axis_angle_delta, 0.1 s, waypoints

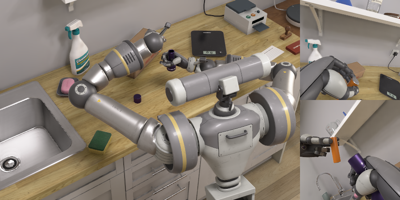R 609 47 215, -21 98 -1, 92 20 34, 0, tips 0 48 93, 15 33 77, 5 32 62, -6 22 59, -14 24 65. L 628 40 319, 33 -71 -62, -91 -42 0, 13, tips 13 -26 104, 20 -52 105, 6 -52 105, -9 -36 47, -18 -35 43. Camera -750 573 1335, 70 -24 -67, -34 -94 -1

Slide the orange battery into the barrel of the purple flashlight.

right position: 0.2 4.0 0.3; rotation: 0.93 -0.03 -0.36 2.8; thumb: 0.8 2.6 -2.0; index: -0.1 -0.2 -0.2; middle: 0.0 -0.4 -0.3; ring: -0.2 0.1 -0.6; little: 0.1 -0.1 -0.6
left position: 0.0 -1.6 -0.4; rotation: -0.81 -0.59 -0.01 0.3; gripper: 0.0; thumb: 0.1 -1.4 -0.5; index: 0.0 0.8 -0.3; middle: -0.1 0.8 -0.4; ring: 0.0 0.0 0.0; little: 0.1 0.1 0.1
